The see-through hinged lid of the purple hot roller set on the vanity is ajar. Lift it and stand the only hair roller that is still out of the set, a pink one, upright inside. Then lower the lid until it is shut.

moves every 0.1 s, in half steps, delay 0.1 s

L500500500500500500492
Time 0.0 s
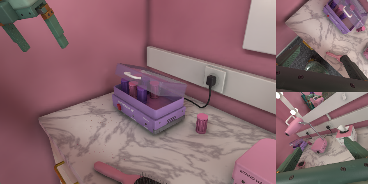C526 R603530234521521596588538472110e548574167 L446531376524592529593486466110e366486330

L505512505497494494500
L515532516494484485488
R498498500 L526550524489476477500
L533564532486470472488
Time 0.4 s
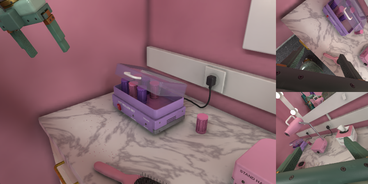C526 R603530234521521596588538472110e548574167 L448536378529591528594478475090e366488333

L538566537485466470500
L543562542485466468487
L552552549485466468500
R500500500 L559542556485464468489
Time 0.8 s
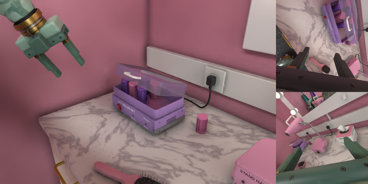C526 R603530234521521596588538472110e548574167 L458549387543587526589455502065e367496343

L566530561487466470500
L570518564487468470491
L568510565488470471500
L566506563488472473495
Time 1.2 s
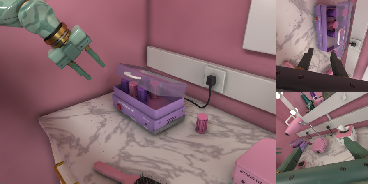C526 R603530234521521596588538472110e548574167 L472555400555579529573438529045e373507357

L557504554491476479500
L545502544493480483500
L528502528496486488500
hold
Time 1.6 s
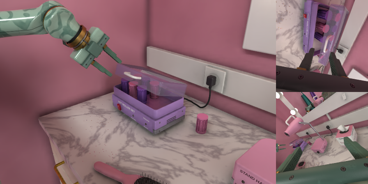C526 R603530234521521596588538472110e548574167 L484556411561573532558432545040e381520368

hold
hold
L500498500
hold
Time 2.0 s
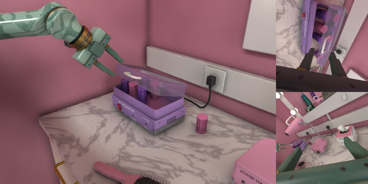C526 R603530234521521596588538472110e548574167 L484556412561572533556431546040e382521369

L504502501502500500493
L519514507
L532528513500498500494
L535534515
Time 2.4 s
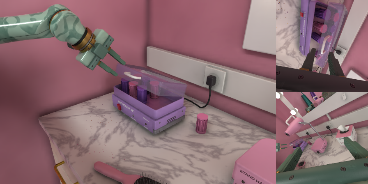C526 R603530234521521596588538472110e548574167 L487559413561572534556431545027e384524370

L532532513500498500497
L528530514
L522524513
L511514506
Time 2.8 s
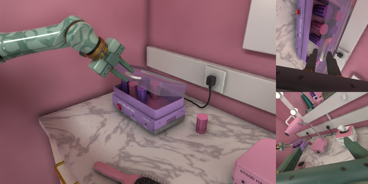C526 R603530234521521596588538472110e548574167 L494566416561572534556431546024e392534375

hold
hold
L500498498500500500484
hold
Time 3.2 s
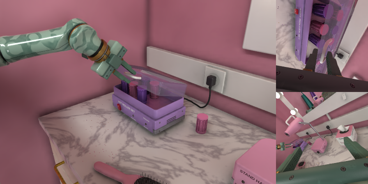C526 R603530234521521596588538472110e548574167 L495567417561572535555431546024e393536375

hold
hold
L502494502
L511476508
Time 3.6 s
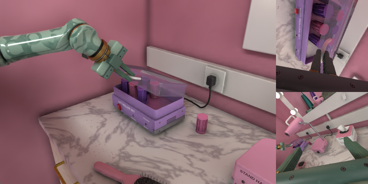C526 R603530234521521596588538472110e548574167 L495567417560572535555431547008e393536375

L521458519498502502500e539512516
L530452528497502505497e556514522
L537450533499500504500e566510525
L542454538499500504500e572504524
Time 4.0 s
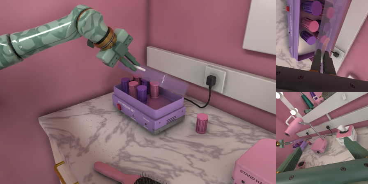C526 R603530234521521596588538472110e548574167 L500558421559574533557433548008e401539378

L544460540499500504500
L545466544499500504500
L547472546498500502500
L549478547498500502500
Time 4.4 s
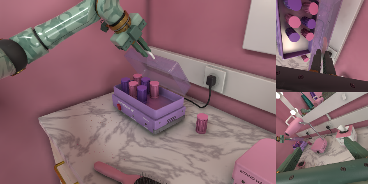C526 R603530234521521596588538472110e548574167 L511549429557576531559436549008e417538383

L547484548498500502500
L541490544498498502500
L532494536500498502500
R498498500 L513498522
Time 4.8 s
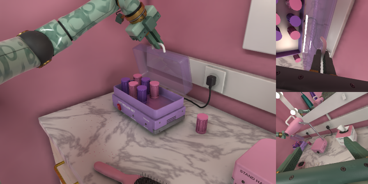C526 R603530234521521596588538472110e548574167 L521546437555578529561439550007e435533384

hold
hold
hold
L498500500500500500500
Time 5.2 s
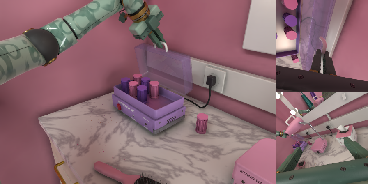C526 R603530234521521596588538472110e548574167 L523545438555578529561439550007e439532384

hold
hold
hold
L498498500
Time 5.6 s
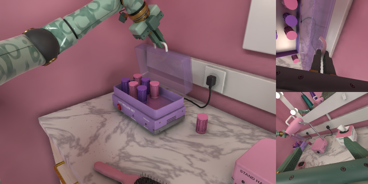C526 R603530234521521596588538472110e548574167 L523545438555579529561439550007e439532384

R498498500
hold
hold
L500498500500500500519
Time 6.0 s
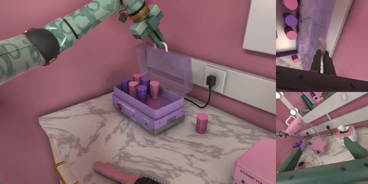C526 R603530234521521596588538472110e548574167 L523545438555579529561439550007e439532384

hold
L500500498
L485486492502498500500
L463468485502498500505
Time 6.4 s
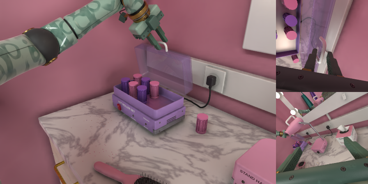C526 R603530234521521596588538472110e548574167 L523545438555579529561439550026e439532384

L456470464505506503500
L463488439507516509505
L476518423513524516500
L490542417515528522506
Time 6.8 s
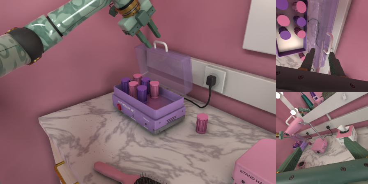C526 R603530234521521596588538472110e548574167 L514541429553579530567439542036e429531384

L498554415516532524500
L500556415518534524506
L506560418518534524500
L517562423520536525505
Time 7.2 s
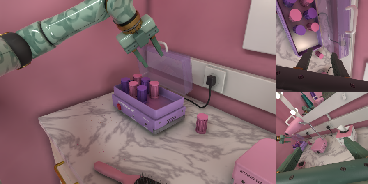C526 R603530234521521596588538472110e548574167 L513552411546583530584448516048e422534384

R500500498 L532564431520538525500
L544564443520538525506
L556562455522536525500
L566558468522534525504
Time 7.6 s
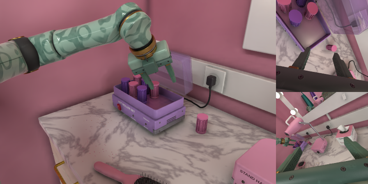C526 R603530234521521596588538472110e548574167 L521566397539586532592464484059e428537384

L574554479520534523500e584494494
L579552486519532521504e585486489
L575548491517528520500e584480483
L572542493517528518500e580484478
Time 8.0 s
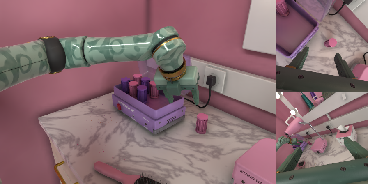C526 R603530234521521596588538472110e548574167 L538579392532587537589485457067e446536382

L560534495514524514500e567490478
L548528495512518510500e556490480
L530514498507510507500e534492487
L510502501504504501503e511496494
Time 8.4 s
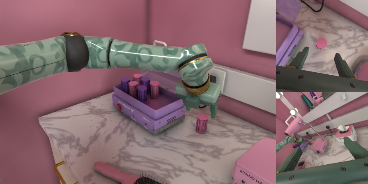C526 R603530234521521596588538472110e548574167 L550587391528587540582500443067e461533377

L500500500
hold
hold
L500498500
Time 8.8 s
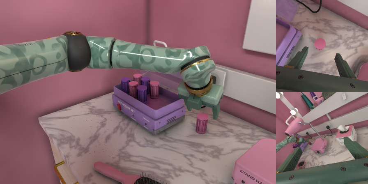C526 R603530234521521596588538472110e547574167 L551587391529587541581500442070e463533376

hold
hold
hold
L502524512500500500494
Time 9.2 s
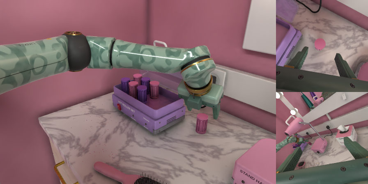C526 R603530234521521596588538472110e548574167 L551587391529586541582500442070e463533376

L504548526500498500489
L506554527
L508548525500500500496
L511544521
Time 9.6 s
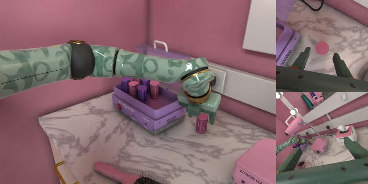C526 R603530234521521596588538472110e548574167 L552597396528587541582500443055e464538375

L511536517
L506520511
hold
L500498500
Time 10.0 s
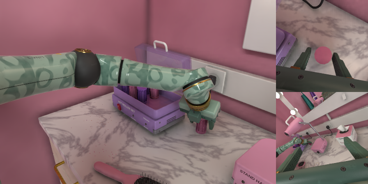C526 R603530234521521596588538472110e548574167 L554603399528587541582500443055e467542373

L500498500500500498471
hold
hold
hold
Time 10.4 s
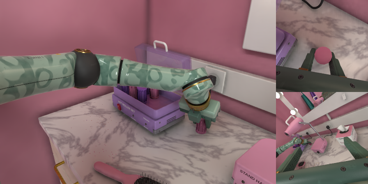C526 R603530234521521596588538472110e548574167 L554603399529587541582500443035e466543373

L498494498
L500470500
L500440500
L500414498
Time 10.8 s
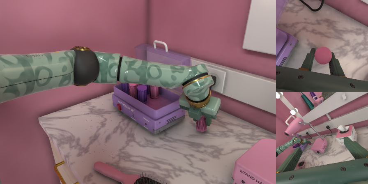C526 R603530234521521596588538472110e548574167 L554599399529587541582499443034e466541373

L500400500
L500404500
L500422500
L498454500
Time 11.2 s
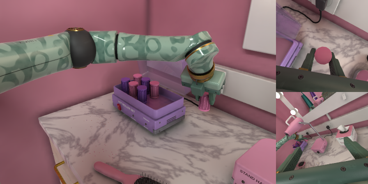C526 R603530234521521596588538472110e548574167 L554579399529587541582500442034e465531375

hold
hold
hold
L479492479500504500500
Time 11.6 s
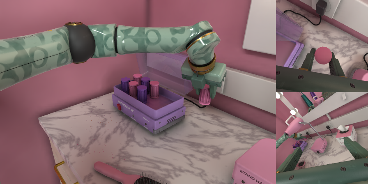C526 R603530234521521596588538472110e548574167 L554575399529587541582500442034e465527376

L454484460500510500500
L431480460500516500500
L421480471498518502500
L418484506498514502500
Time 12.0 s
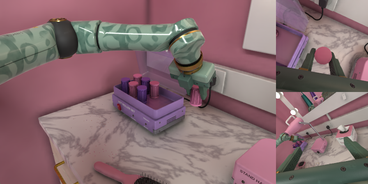C526 R603530234521521596588538472110e548574167 L543572392533586539576500435034e455526380

L421488542498510500500
L428494561498508500500
L435500564498506500500
L449514554500504500500
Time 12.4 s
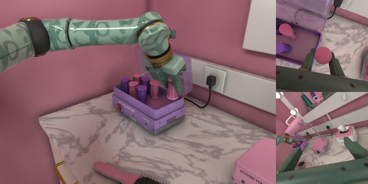C526 R603530234521521596588538472110e548574167 L527570402535587535571500430034e436525384

L461528540500504500500
L471540524
L479548511
L486548504502500500500
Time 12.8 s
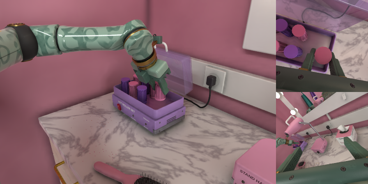C526 R603530234521521596588538472110e548574167 L519577410536587534570499428034e427529384

L490540501
L494522501
hold
hold
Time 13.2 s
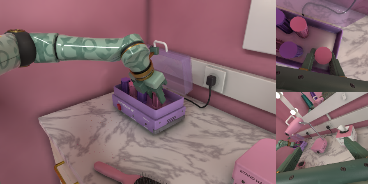C526 R603530234521521596588538472110e548574167 L518584410536586535570500428034e425532384

hold
hold
hold
hold
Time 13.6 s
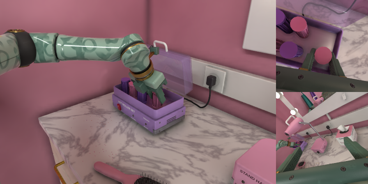C526 R603530234521521596588538472110e548574167 L518584410536586535570500428034e425532384

L500498498
hold
hold
hold
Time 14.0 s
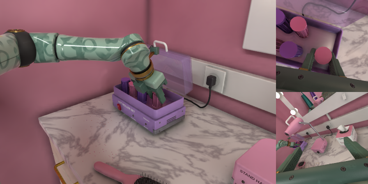C526 R603530234521521596588538472110e548574167 L518584410536586535570500428034e425532384

L500500500
L500506500
L498510500
L498510500
